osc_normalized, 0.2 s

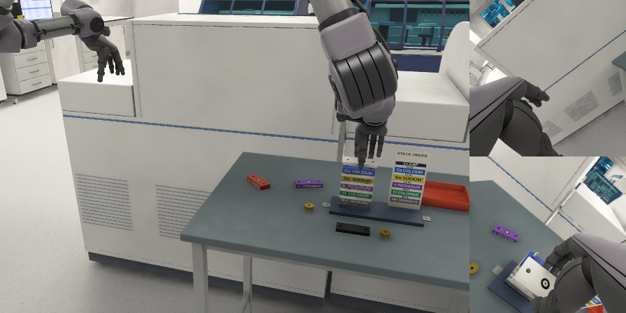R 321 -407 182, -1 -1 -100, 100 5 -1, 40, tips 15 19 124, 23 73 126, 5 73 125, -13 72 122, -32 67 109. L 397 395 359, 0 0 -100, -100 0 0, 96, tips 15 12 123, 26 -105 124, 5 -106 125, -16 -106 122, -40 -102 103. Base. Camera -784 -376 628, 89 26 -38, 28 -96 -1

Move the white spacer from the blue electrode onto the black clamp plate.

[-0.190, 0.000, -0.206, 0.000, 0.000, 0.000, 0.50, 0.003, 0.049, -0.011, 0.000, -0.026, -0.004, 0.000, -0.008, 0.000, 0.000, -0.009, -0.005, 0.000, 0.000, 0.000, 0.000, 0.000, 0.000, 0.000, 0.000, 0.000, -1.00, 0.000, 0.000, 0.000, 0.000, 0.000, 0.000, 0.000, 0.000, 0.000, 0.000, 0.000, 0.000, 0.000, 0.000, 0.000, 0.000, 0.000, 0.000]
